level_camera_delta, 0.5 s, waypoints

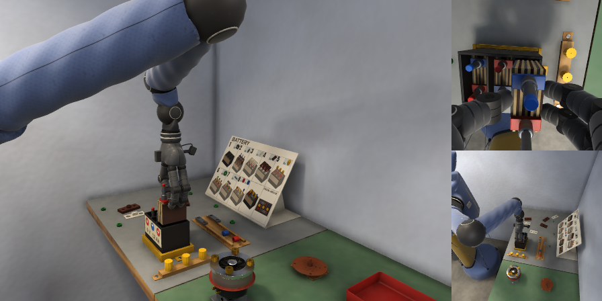R -158 377 962, 0 100 -2, 56 -2 -83, 31, tips 0 -27 176, 15 27 178, -15 27 178. Base. Camera 558, 0 23 97, 100 -1 0

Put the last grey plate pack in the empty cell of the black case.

R500546500500500500485t500532486i500474491m500473490 B500500500
